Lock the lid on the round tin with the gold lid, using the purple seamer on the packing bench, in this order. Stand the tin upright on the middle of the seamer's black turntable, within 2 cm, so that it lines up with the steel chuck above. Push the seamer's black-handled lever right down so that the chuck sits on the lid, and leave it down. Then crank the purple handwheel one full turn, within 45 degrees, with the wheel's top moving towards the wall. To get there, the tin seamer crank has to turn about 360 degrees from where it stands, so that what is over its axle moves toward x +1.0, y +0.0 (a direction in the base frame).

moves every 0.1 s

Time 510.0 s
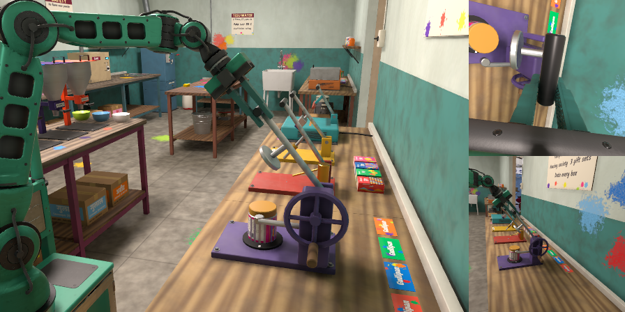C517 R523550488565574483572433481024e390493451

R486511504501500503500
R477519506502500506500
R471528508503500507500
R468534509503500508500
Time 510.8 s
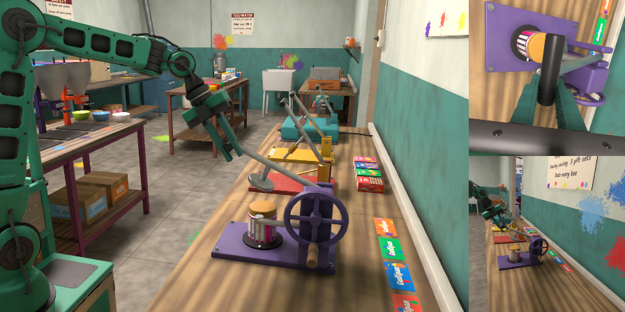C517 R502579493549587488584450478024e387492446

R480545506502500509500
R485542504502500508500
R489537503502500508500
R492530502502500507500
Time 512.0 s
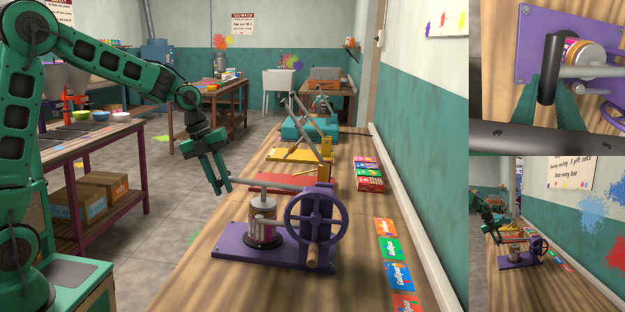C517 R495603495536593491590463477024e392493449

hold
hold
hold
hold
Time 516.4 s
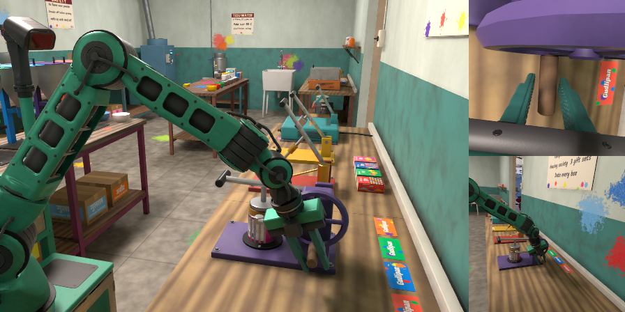C517 R551629442541591509588463469026e433508444

R498499501
hold
R497499501
R492498503500500500497
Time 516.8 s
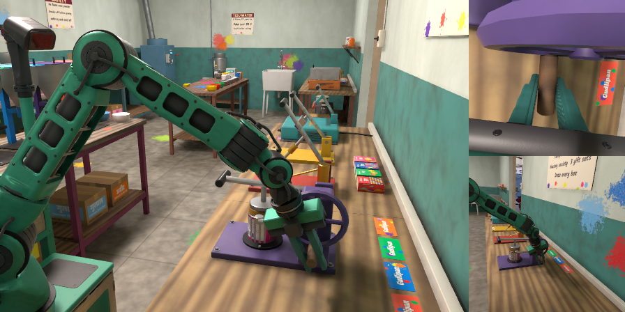C517 R551629442541591510588464470026e433508444

R486497505
R479493506
R473489508
R471482508
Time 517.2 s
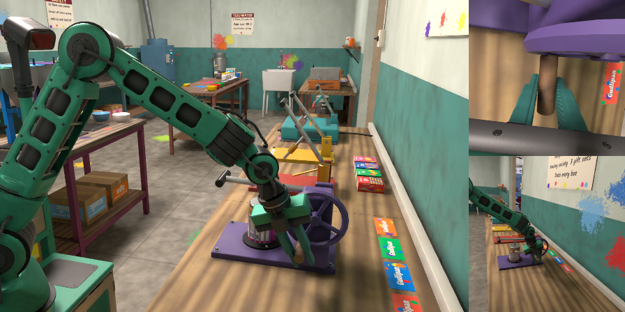C517 R543626444541591510588463470026e427504444

R472476508
R477470507
R483467505
R490464503
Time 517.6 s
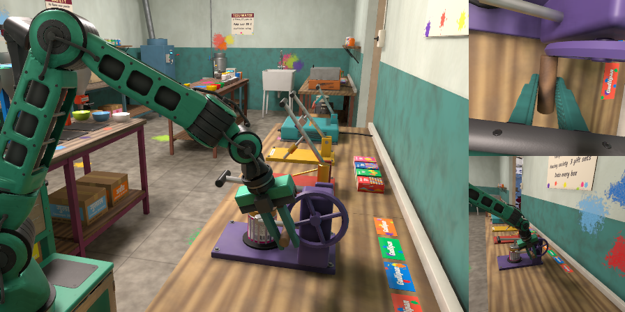C517 R535615446541591510588464470026e415498441

R498461501
R507462499
R516464497
R525468494
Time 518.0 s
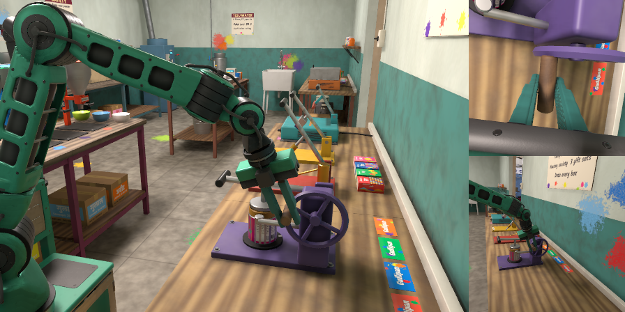C517 R536600446539591510589465471026e410496439

R532475491
R535483490
R535490490
R536497490
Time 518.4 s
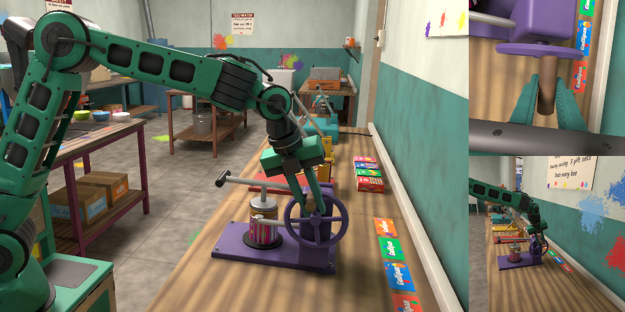C517 R550593442540591510589464470025e418500439

R534504491
R534511491
R531517491
R525523493
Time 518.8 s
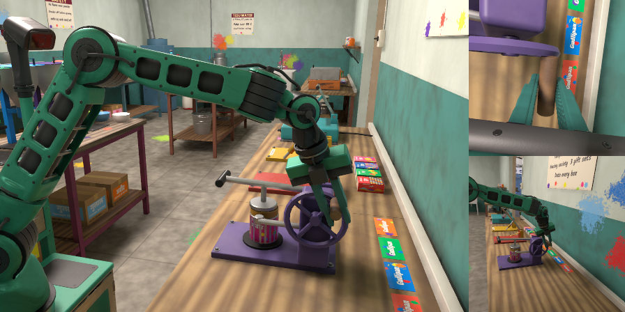C517 R563599439540591510589464470026e432506438

R521528494
R514532496
R507534497
R499536499
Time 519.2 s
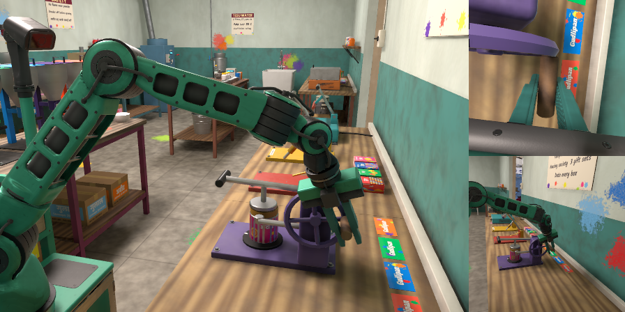C517 R569611438541591510588464470025e440512438

R491537501e520516508
R482535504500501500507
R474529506
R470520508
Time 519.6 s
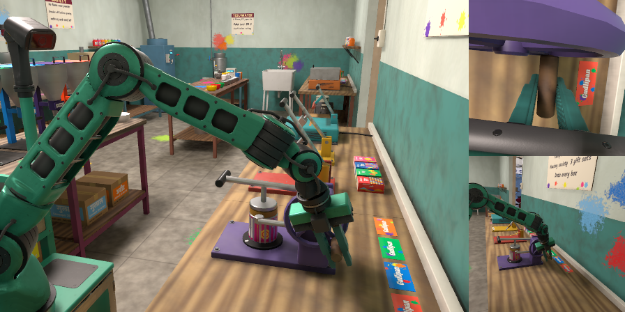C517 R563626439541591510588464470026e441513441

R469514508
R472505507
R475501506
R480498505
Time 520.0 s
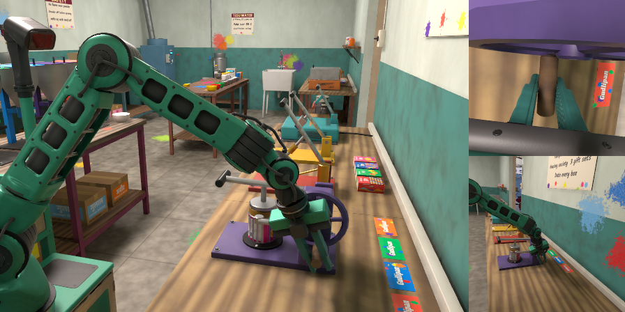C517 R553629442541591510588464470025e435509443

R487497503
R493497502
hold
hold
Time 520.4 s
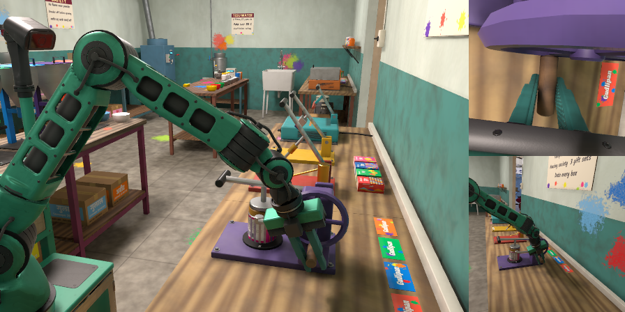C517 R551629442540591510588464470026e433508444

hold
hold
R498499500500500500500
hold
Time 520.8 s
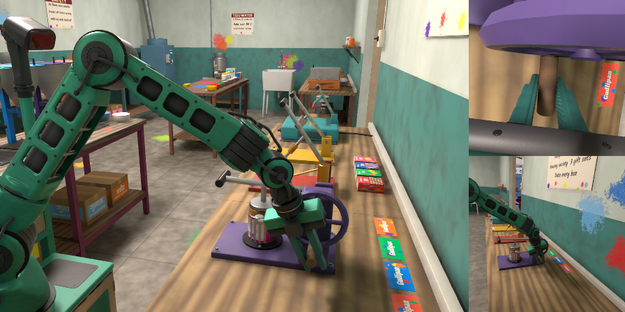C517 R551629442540591510589464471026e433508444

hold
hold
R498499500500500500500
hold
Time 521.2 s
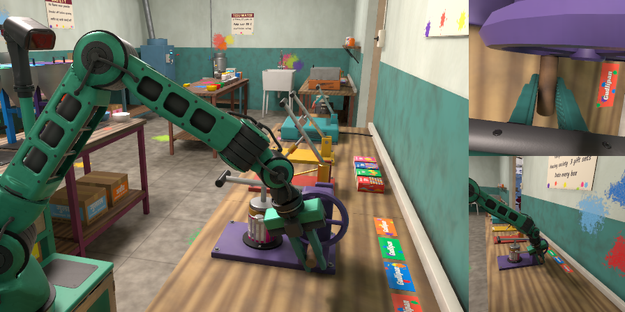C517 R551629442540591510589464471025e433508444

hold
hold
R499499500500501500535
hold
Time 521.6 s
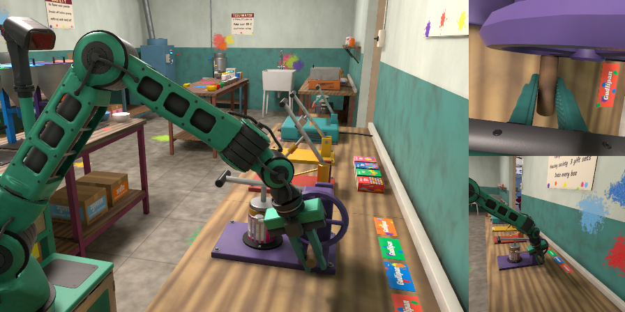C517 R551629442540591510589465471028e434508444

hold
hold
hold
R495491500500501499500
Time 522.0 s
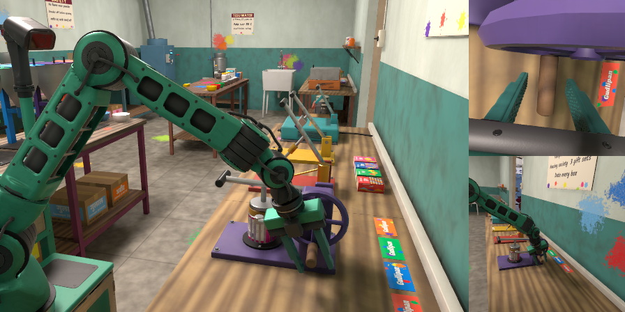C517 R551629442540591510589465470060e434508444

R491481499
R485468498500501499500
R479458496500501500510
R473452496
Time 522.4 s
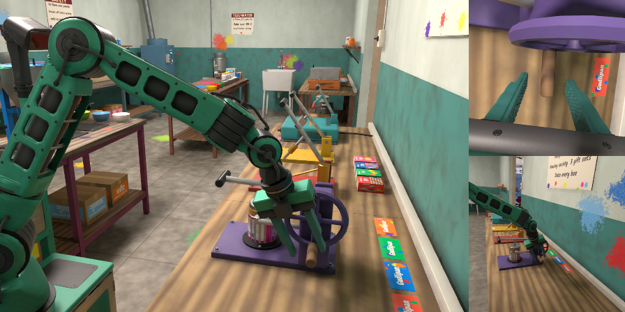C517 R544615440541591510588464469063e423502441

R468453496500500500524
R464456497
R462461496500500500506
R468469497
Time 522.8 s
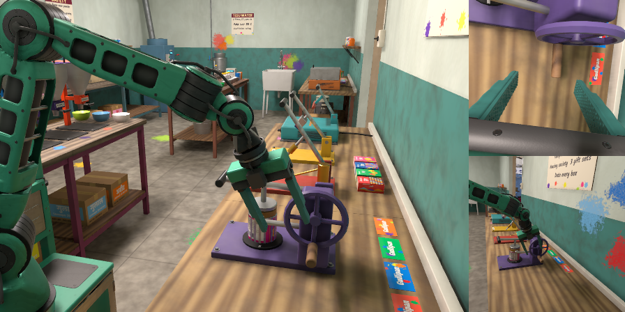C517 R529597438542590510587463469090e404494436

R477478498
R487489500
R494495500
R498498501
